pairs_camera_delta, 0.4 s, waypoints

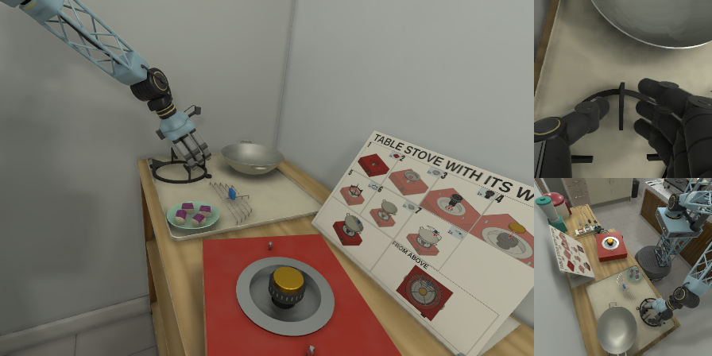R -251 -74 979, 35 73 58, 55 34 -76, 34, tips 0 -30 176, 30 27 178, 0 27 178, -30 27 178. Base. Camera 415, 12 -91 -41

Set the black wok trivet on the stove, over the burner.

position x=+0 y=+0 z=+0 grip=-16 thumb thumb_x=+0 thumb_y=+8 thumb_z=+0 index index_x=+0 index_y=-8 index_z=+0 middle middle_x=+0 middle_y=-9 middle_z=+0 ring ring_x=+0 ring_y=-8 ring_z=+0 | base forward=+0 left=+0 turn_left=+0.0
